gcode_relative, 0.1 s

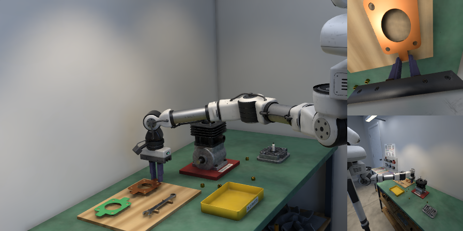R 904 -57 32, 0 0 -100, 100 -1 0, 20. Base. Camera -61 1241 680, 54 -80 -25, -84 -55 -6

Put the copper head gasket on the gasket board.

G91 G1 X0.0 Y0.5 Z-2.1 A0.0 B0.0 C0.0 S9.9
